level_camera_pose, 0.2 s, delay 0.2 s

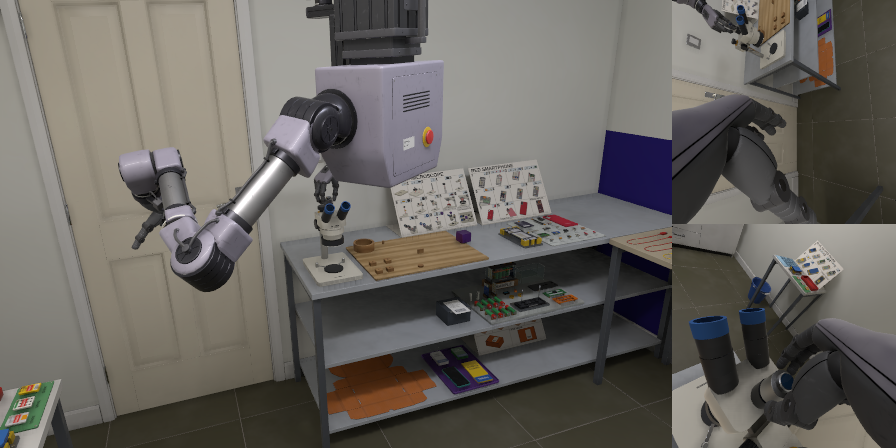R -56 548 1870, 0 100 0, -72 0 -70, 42, tips 15 18 124, 23 75 125, 5 75 125, -11 40 66, -27 38 59. L -472 427 1151, -43 90 0, -48 -23 -84, 96, tips 15 12 123, 26 -106 124, 5 -106 125, -16 -106 122, -40 -102 103. Base. Camera 1639, -2 33 94, 100 5 0
R486637718500600500428500430042t500500500i500500500m500500500r500500500l500500500 L382607538457590500452477416096t500500500i500500500m500500500r500500500l500500500 B500500500

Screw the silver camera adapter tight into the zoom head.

R486637717500600500428500431042 L382607538457590500452477415096i500499500
